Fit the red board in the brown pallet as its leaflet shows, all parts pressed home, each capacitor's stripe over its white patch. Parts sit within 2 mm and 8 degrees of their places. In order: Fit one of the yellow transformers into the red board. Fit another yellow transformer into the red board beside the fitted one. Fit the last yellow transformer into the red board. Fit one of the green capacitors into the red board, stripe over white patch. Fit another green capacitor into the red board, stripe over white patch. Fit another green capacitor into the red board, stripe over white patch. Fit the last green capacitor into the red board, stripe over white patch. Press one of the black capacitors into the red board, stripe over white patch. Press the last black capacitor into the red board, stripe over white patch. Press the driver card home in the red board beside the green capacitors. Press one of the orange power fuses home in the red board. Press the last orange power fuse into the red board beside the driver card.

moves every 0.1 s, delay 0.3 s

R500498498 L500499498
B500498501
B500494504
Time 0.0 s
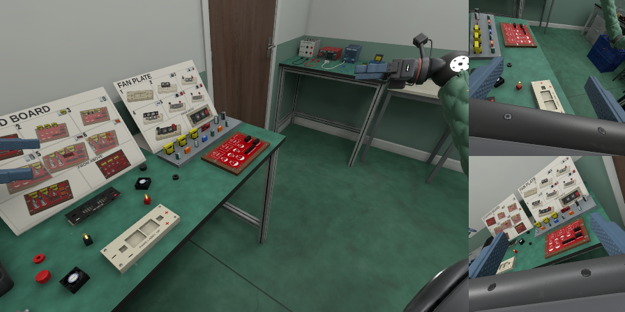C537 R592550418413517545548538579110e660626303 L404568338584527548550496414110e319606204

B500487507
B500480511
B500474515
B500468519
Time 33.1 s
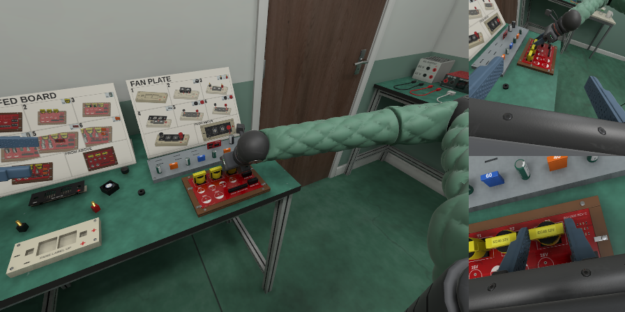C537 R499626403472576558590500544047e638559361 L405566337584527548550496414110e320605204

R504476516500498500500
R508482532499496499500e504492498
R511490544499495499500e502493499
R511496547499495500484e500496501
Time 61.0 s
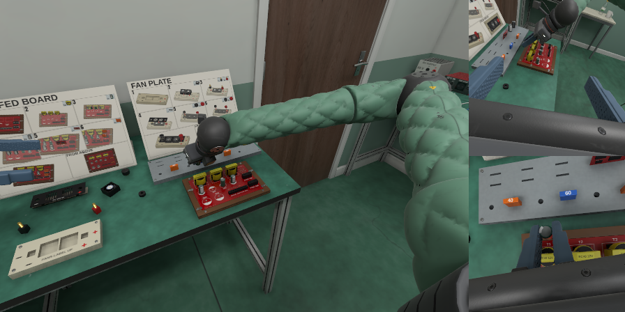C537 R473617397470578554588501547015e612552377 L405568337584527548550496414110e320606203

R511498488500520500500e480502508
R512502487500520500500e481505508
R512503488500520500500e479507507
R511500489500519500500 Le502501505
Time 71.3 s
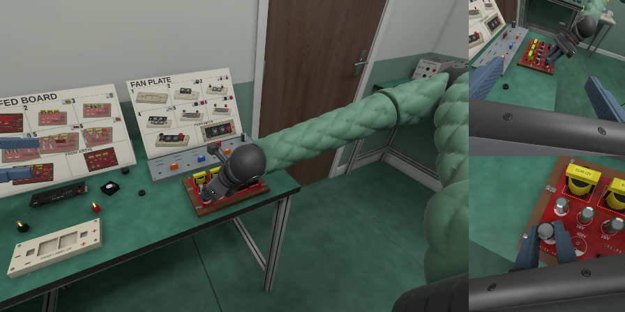C537 R480626369445578530548500588020e629543367 L405567337584527548550496414110e320605204

R500502499
R500502499
hold
hold
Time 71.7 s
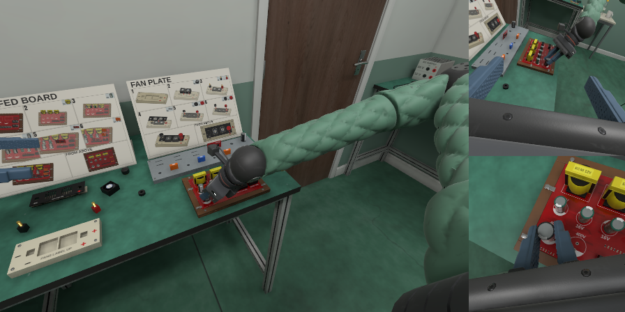C537 R480627369445577531548500588020e629544367 L405567337584527548550496414110e320606204

R500505499
R500507499
R500509499
R500511499
hold
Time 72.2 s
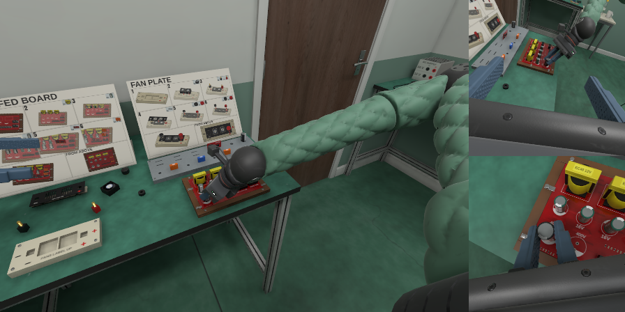C537 R480627369445577531548500588020e629545367 L405567337584527548550496414110e320606204

hold
hold
R500502499
R500497499e492492504
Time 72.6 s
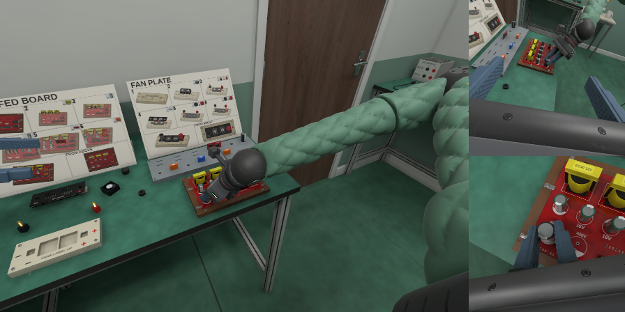C537 R480628370444577531548500588020e630546367 L404567338584527548550496414110e320606204

Re493492504
R500496499
hold
hold
R501497499
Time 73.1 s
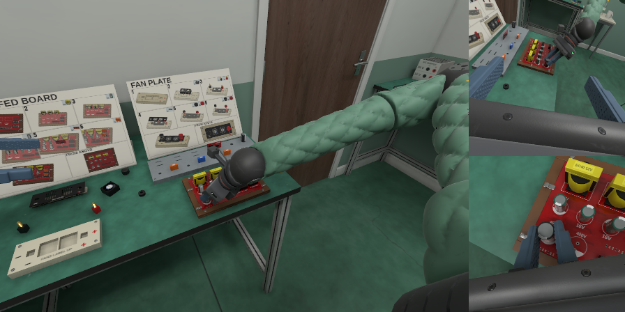C537 R480628369445578530548500588020e629544367 L405568337584527548550496414110e320606203

R501498499500500500510
R501498499500500500507
hold
hold
R500498499
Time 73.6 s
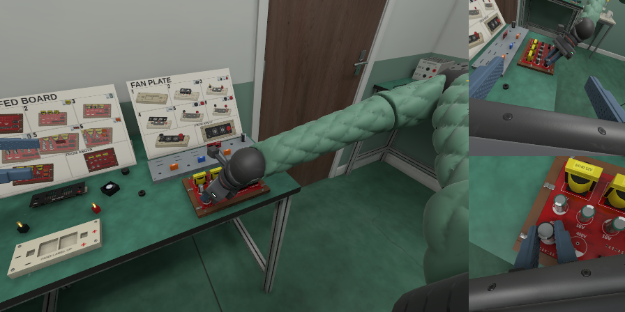C537 R480628369445578530548500588020e629544367 L405567337584527548550496414110e320606203

R500488499
R501477501
R506471512500501500500
R511473526500502500500e512487490
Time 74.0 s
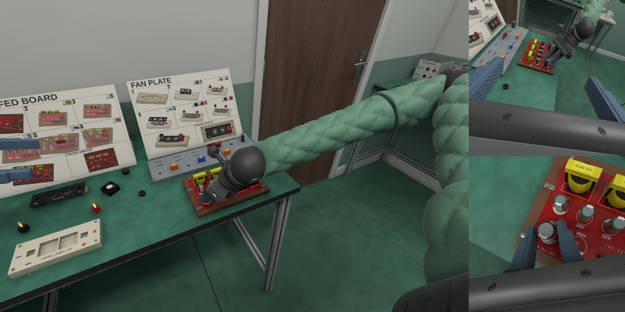C537 R480628369445578530548500588027e629544367 L405568337584527548550496414110e320606204

R515482539500503500500e512491490
R518492547500503500500e513496490
R519499550500503500500e511500492
R519499551501504500500e509501494
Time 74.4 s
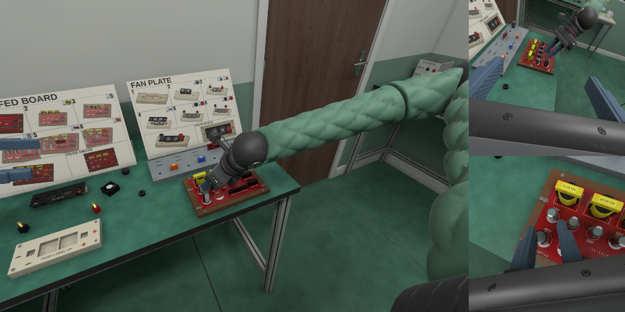C537 R482618375446578531549500587027e634540363 L405568337584527548550496414110e320606204

R519498551501504500500e504500497
R519499549500503500509e501500499
R519498550500503500500e501500500
R519498549501503500500e497499502
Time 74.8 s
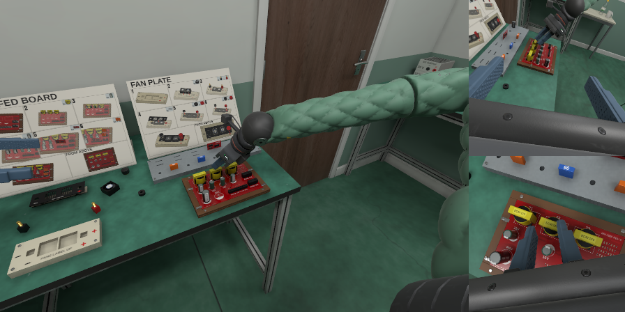C537 R490616395447578533553500585027e639539358 L405567337584527548550496414110e320606204

R519498550501504500500e495499504
R519498551501504500500e495505505
R518499549500504500500e495510506
R519499549500503500500e493508507
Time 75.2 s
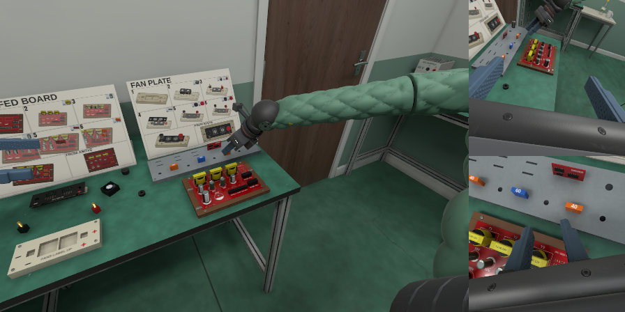C537 R498616417448578535557500582036e641539357 L405568337584527548550496414110e320606203

R518499548501503500500e488503510
R517501546501503500500e486499511
R513506535501503500500e486500511
R508510521e488505510
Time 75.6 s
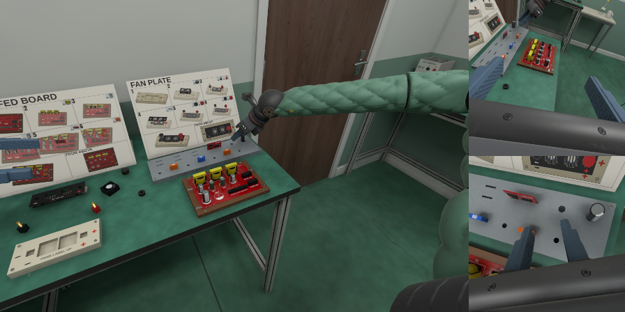C537 R507616441450578538561500579036e640542358 L405567337584527548550496414110e320605203

R504507509e490503508
R501502501500501500500e492500506
Re495501504
hold
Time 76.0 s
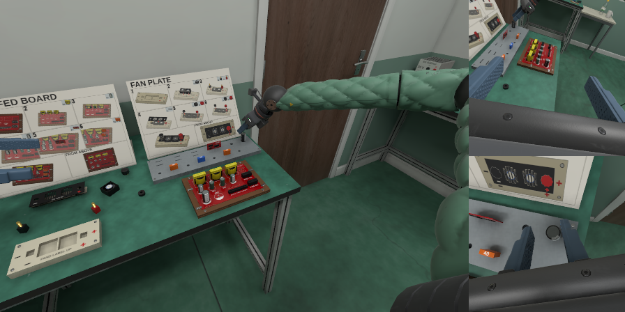C537 R512620454452578540564500577036e638543360 L405568337584527548550496414110e320606203

R500498499
R500499499
R500506499
R499513499
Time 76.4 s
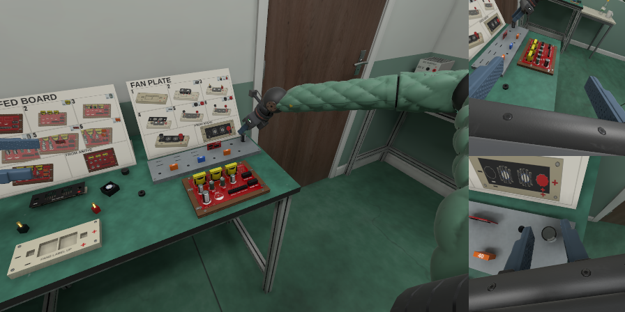C537 R512620454452578540564500577036e638543360 L405568337584527548550496414110e320606203

R499517499
R500515498
R500508498
hold
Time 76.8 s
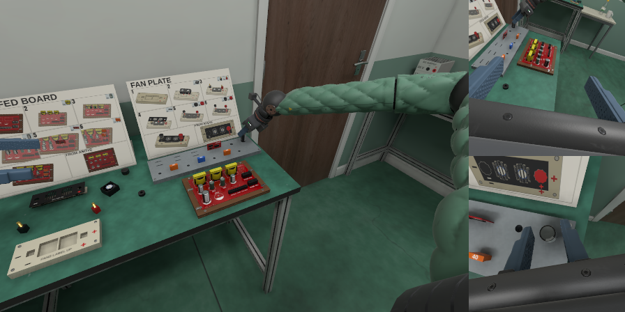C537 R512624454452578540564500577036e637544361 L405568337584527548550496414110e320606203

hold
R500498499500499500464
hold
hold
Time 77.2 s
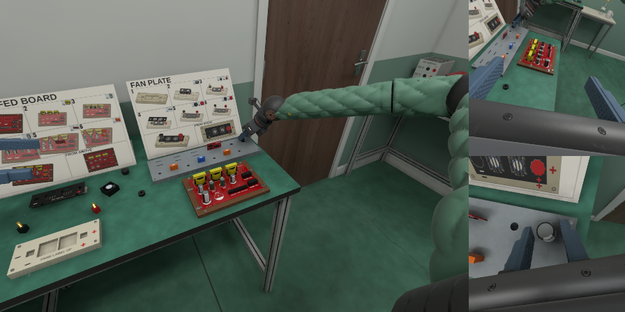C537 R512628454452578540564500577036e636546361 L405568337584527548550496414110e320606203

hold
R499497498
R499491498500501500500
R499483497500502500500e495493503
R498472490500504500500
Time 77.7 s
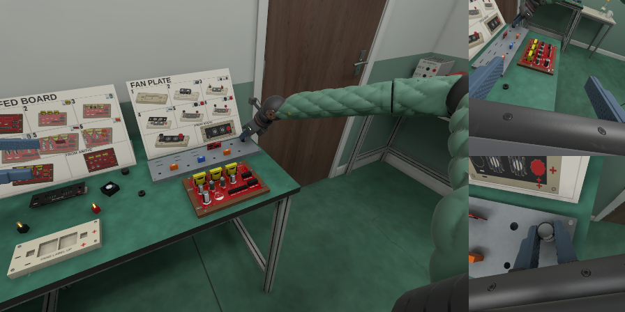C537 R512628454451578540564500577020e636546361 L405568337584527548550496414110e320606203

R496466481501506500500
R492474466500509500500
R488484454500510500500
R486494449500510499500e498497501
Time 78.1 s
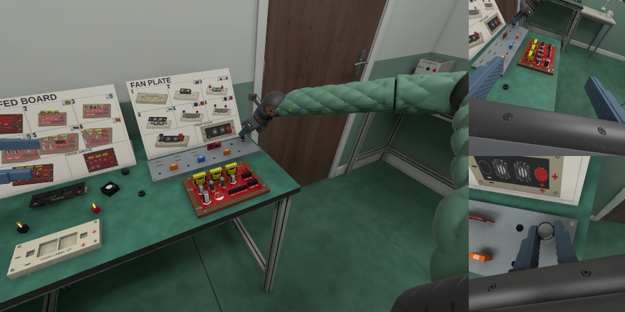C537 R511620452453578542567500574020e639543359 L405568337584527548550496414110e320606203

R485497446500510499500e496498503
R486499448500509500500e493499505
R486499446500509500500
R486499446500510500500
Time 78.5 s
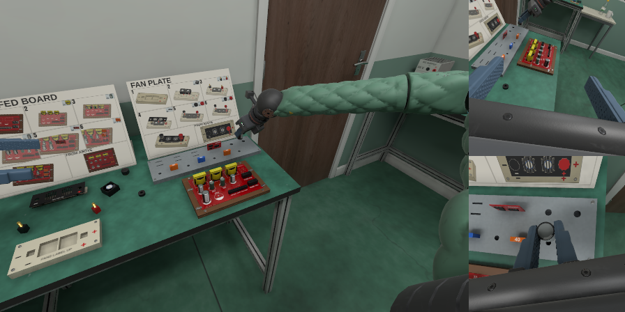C537 R506615434460578549577499564020e641542357 L405568337584527548550496414110e320606203

R486499445499510500500
R486499446499510500500e480496515
R486499448500510500500e476494518
R486499448500510500500e469495521
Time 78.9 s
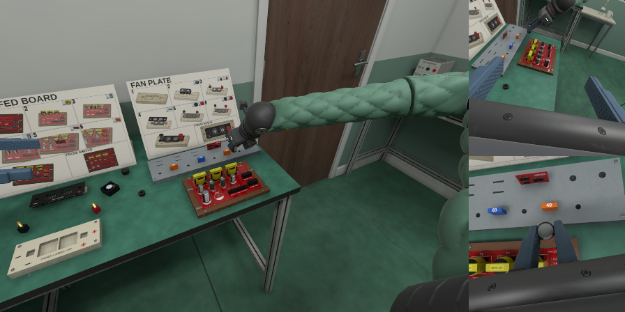C537 R501615414466578553584499554020e640542359 L405568337584527548550496414110e320606203

R486501447500510500500e466496523
R487510450500510500500e460500525
R490520458499509500500e458506524
R493525472499507500500
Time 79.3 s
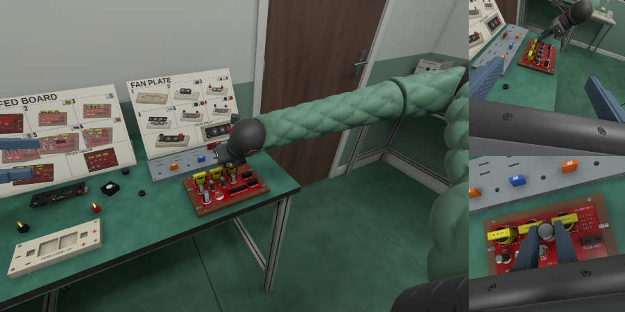C537 R495615392474578558591500541020e631541365 L405568337584527548550496414110e320606204

R498525488500505500500
R501517496
R502505499500501500500
R501498499
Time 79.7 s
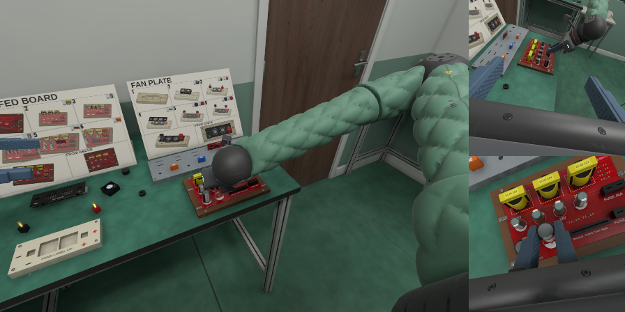C537 R490623375482578560596500528020e615544375 L405568337584527548550496414110e321606203

hold
hold
R501500500
R501502500
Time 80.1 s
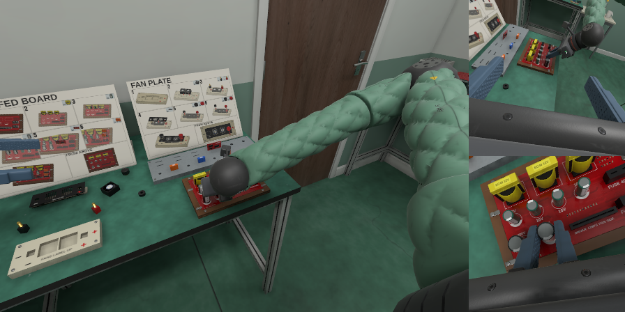C537 R490626374483578561596500526020e614545375 L405568337584527548550496414110e320606203

R501503499500499500500
R501503499
R500502499
R500502499
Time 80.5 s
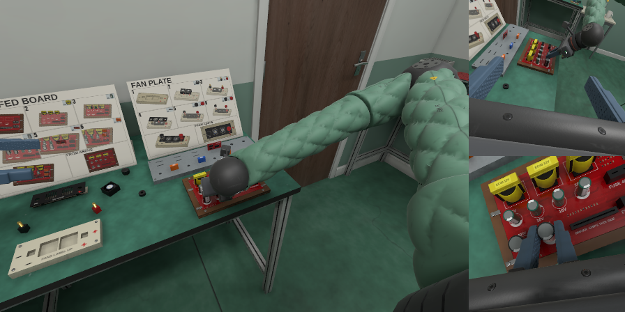C537 R490627374483578561596500526020e614546375 L405568337584527548550496414110e320606203

hold
hold
R500505499
R500507499
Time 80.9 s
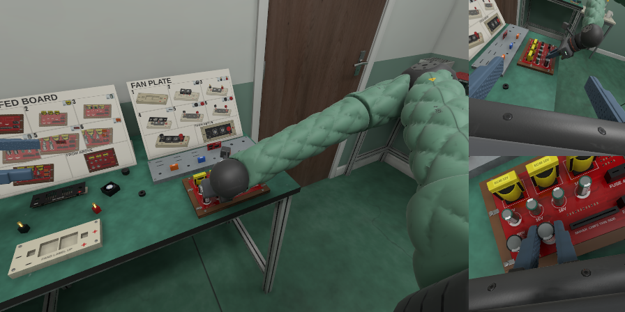C537 R490628374483577561596499527020e614546376 L405568337584527548550496414110e320606204

R500509499
R500510499
Re497501502
R500508499
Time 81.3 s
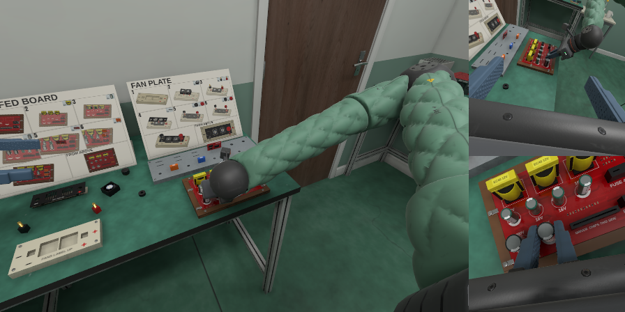C537 R490629375483577562596499527021e614547376 L405568337584527548550496414110e320606204

hold
hold
R500502499
R501497499
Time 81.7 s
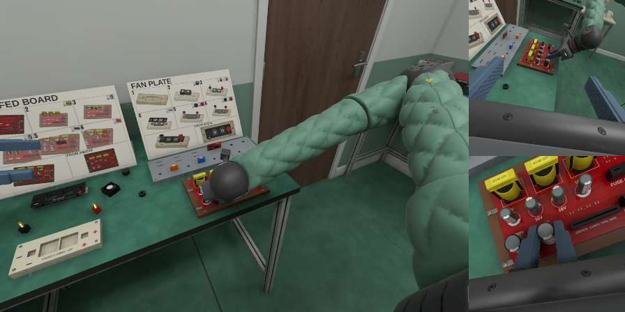C537 R490629375483577562596500527020e613547376 L404568338584527548550496414110e320606204

R500496499
hold
hold
hold
R500497499
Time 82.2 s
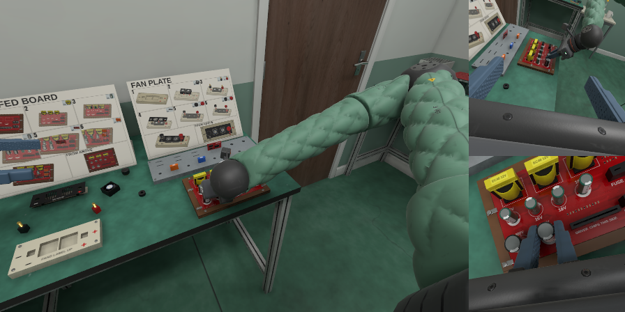C537 R491629374483578560596500527020e614546375 L405568337584527547550495414110e320606203

R500498499501500501510
R500498499501500501507
hold
R501499499500500500500
R501498499
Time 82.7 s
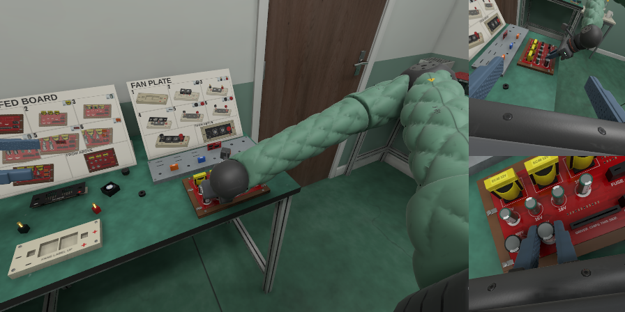C537 R490629374483578560596500527020e614547375 L405568337584527548550496414110e320606203

R501488499
R501477502e502489497
R499473514500498500500e508484495
R497476528500497500500e509486494
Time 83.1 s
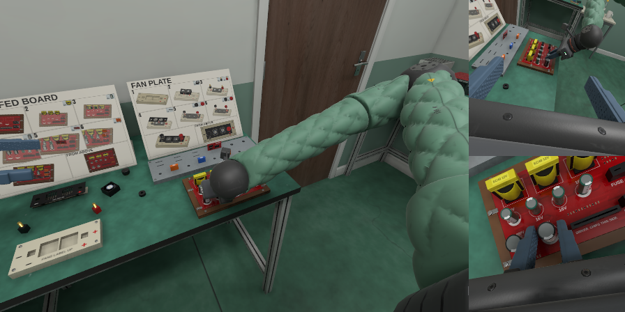C537 R490628374483578561596500527027e614546376 L405568337584527548550496414110e320606203

R496485541500497500500e508491495
R495495548500497500500e506499497
R494498552500496500500e501501499
R494498552500496500540e498500501
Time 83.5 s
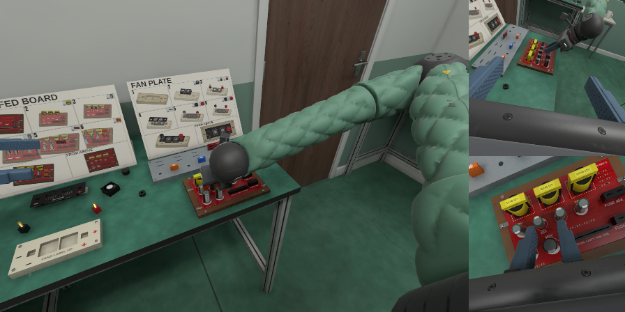C537 R489619380482578560596500529027e618541373 L405568337584527548550496414110e320606203

R494498550500496501540e496499502
R494498550500496501540e494500503
R494498550501496500540e491499505
R494498550501496500523e486500507
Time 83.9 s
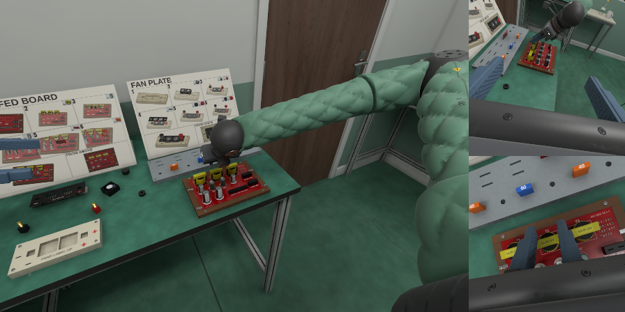C537 R487618401479578559594500534027e620540372 L405568337584527548550496414110e320606203

R494500551500496500500e485501508
R495502547500497500500e483504509
R496507536500498500500e486505508
R498510521501498500500e487506507
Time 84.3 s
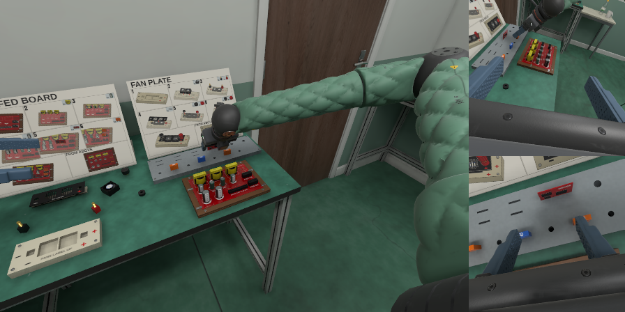C537 R484617423475578557592500540074e618538373 L405567337584527548550496414110e320606203

R500507508
R500502502
hold
hold
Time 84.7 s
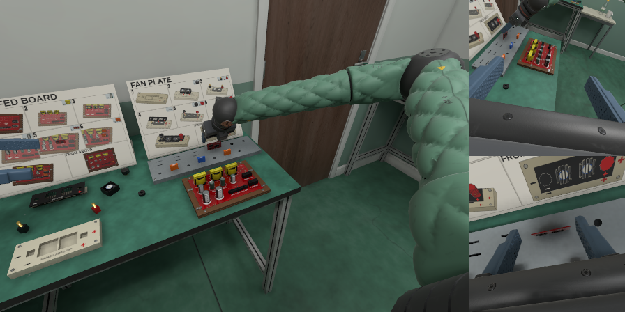C537 R482620439474578556590500543074e614540375 L405568337584527548550496414110e320606203

R501506499
R501514499
R501518499
R501516499
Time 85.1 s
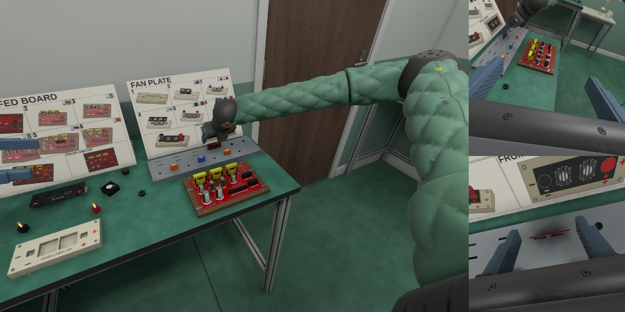C537 R482621440473578556590499543074e613540375 L405568337584527548550496414110e320606203

R501508499500499500500
Re493500503
hold
R500499499500500500460
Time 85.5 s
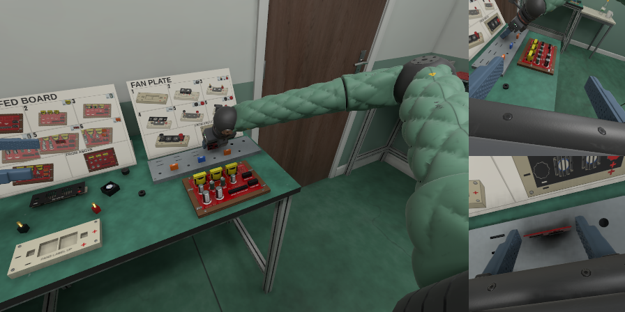C537 R482629440473578556590499543074e612544376 L405568337584527548550496414110e320606203

R500499500500500500460
R501499500500500501460
R501498499500500501460
R501497499500500500490
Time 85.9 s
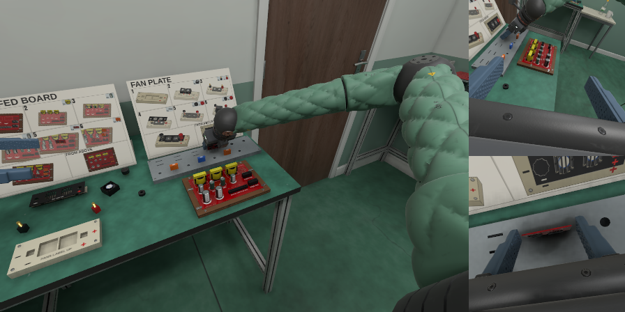C537 R482629440473578556590499544074e612543376 L405567337584527548550496414110e320605203

R501492499500500500490
R501484498500500500490
R503474492e502490498
R506468484e505488496
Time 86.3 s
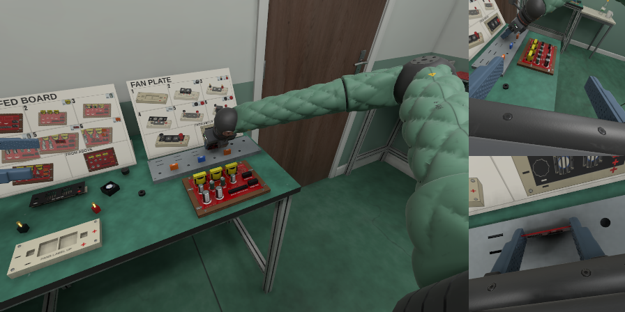C537 R482629440472578556590500544059e612543376 L405567337584527548550496414110e320605203

R512473469e513490492
R517484456e520496489
R521493449499500499500e522503488
R522497448e521504488
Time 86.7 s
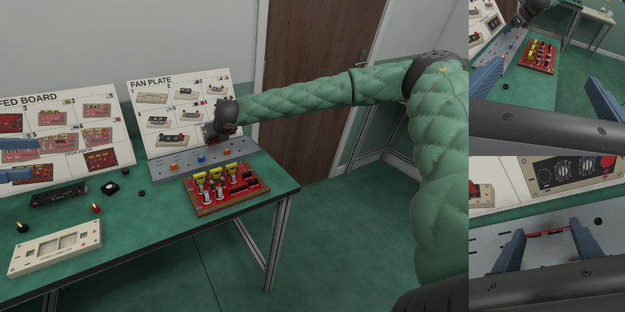C537 R483620437472578556590500544059e616540373 L405568337584527548550496414110e320606203

R521500448e521506488
R521500447e519506488
R520500448e519507488
R520500448499500500500e517507488
